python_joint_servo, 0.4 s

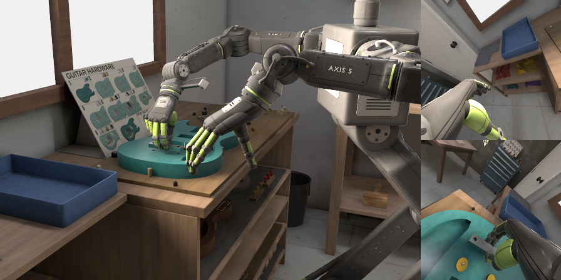R joints 91 27 -107 77 111 -40 -26, 560 -38 79, 0 0 -100, 40 92 0, 15, tips 15 31 124, 24 61 126, 6 62 125, -10 42 56, -22 41 51. L joints 68 93 -62 120 72 -64 38, 419 421 184, 0 0 -100, -99 -12 0, 96, tips 15 12 123, 21 -106 124, 4 -106 125, -13 -107 122, -28 -104 102. Torso joints 371. Base. Camera 468 1281 496, -3 -96 -29, -100 3 1
right.servo_j([1.596, 0.465, -1.862, 1.346, 1.936, -0.694, -0.452])
right.gripper.move(0.015)
right.move_thumb(0.015, 0.031, 0.124)
right.move_index(0.024, 0.061, 0.126)
right.move_middle(0.006, 0.062, 0.125)
right.move_ring(-0.010, 0.042, 0.056)
right.move_little(-0.022, 0.041, 0.051)
left.servo_j([1.182, 1.630, -1.086, 2.094, 1.256, -1.114, 0.663])
left.gripper.move(0.096)
left.move_thumb(0.015, 0.012, 0.123)
left.move_index(0.021, -0.106, 0.124)
left.move_middle(0.004, -0.106, 0.125)
left.move_ring(-0.013, -0.107, 0.122)
left.move_little(-0.028, -0.104, 0.102)
torso.move(0.371)
base.move(0.000, 0.000, 0.000)

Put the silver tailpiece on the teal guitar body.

right.servo_j([1.597, 0.470, -1.865, 1.349, 1.932, -0.691, -0.442])
right.gripper.move(0.000)
right.move_thumb(0.016, 0.050, 0.118)
right.move_index(0.022, 0.051, 0.122)
right.move_middle(0.006, 0.054, 0.122)
right.move_ring(-0.011, 0.042, 0.056)
right.move_little(-0.021, 0.041, 0.051)
